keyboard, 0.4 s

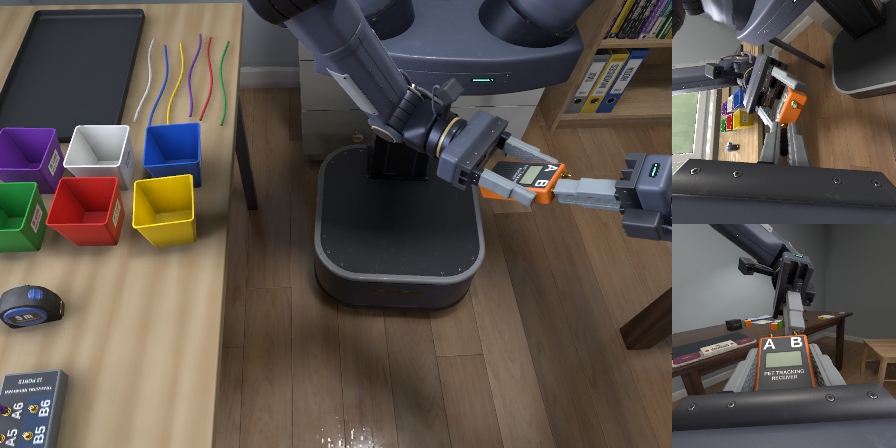R 281 545 435, 80 -6 -60, -60 0 -80, 60. L 305 521 397, -67 55 50, 59 80 -8, 8. Camera 733, 2 83 55, 100 -2 0

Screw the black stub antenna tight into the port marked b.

R> x10 L> r1 k31 e25 j23 x8
